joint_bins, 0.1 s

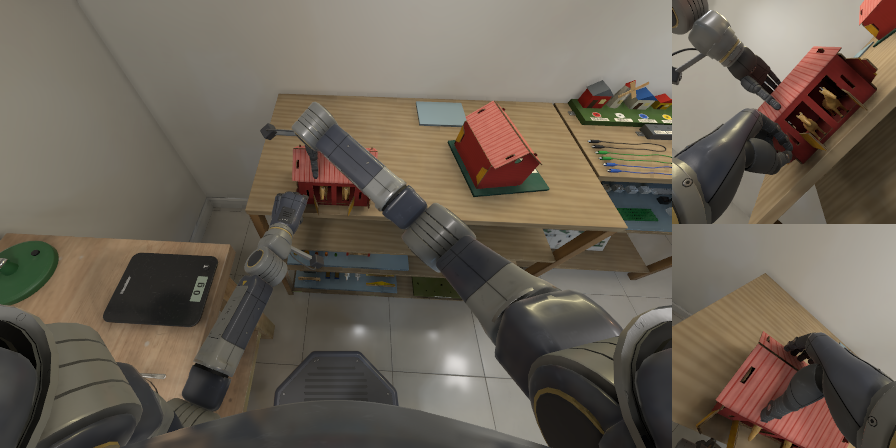R joints -12 58 -42 53 6 -72 48, 649 53 976, 5 0 -100, 100 -2 5, 96, tips 16 -9 124, 21 103 125, 3 104 125, -13 99 121, -28 96 106. L joints -42 -7 24 91 -52 -8 45, 541 98 906, 70 -2 -72, -69 28 -67, 0, tips 13 -42 123, 21 -52 123, 6 -35 72, -10 -40 66, -22 -39 60. Torso joints 663. Base. Head 0 58. Camera 101 1 1510, 53 0 -85, 0 -100 0

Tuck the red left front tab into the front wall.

128 128 128 128 128 128 128 217 128 128 128 128 128 128 128 128 128 128 128 128 128 128 128 123 126 133 129 135 129 121 0 128 128 128 128 128 128 128 128 128 128 128 128 128 128 128 128 128 128 128 128 128
